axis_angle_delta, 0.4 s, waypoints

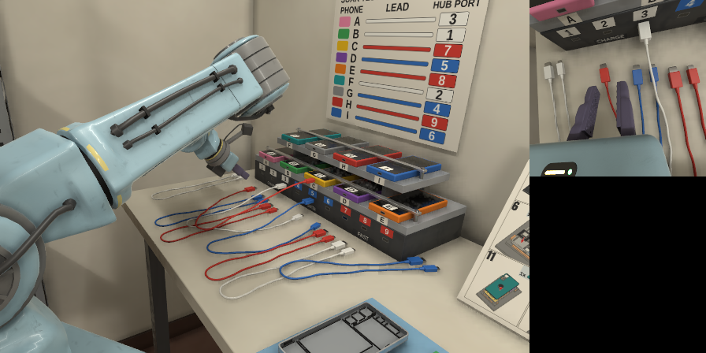R 746 49 885, 62 -41 -67, -55 -83 -1, 25. Base. Camera -95 -330 1213, 88 33 -34, 37 -93 3

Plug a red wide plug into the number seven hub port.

position: 0.4 1.6 -0.5; rotation: 0.05 -0.13 0.99 0.6
base: 0.0 0.0 0.0
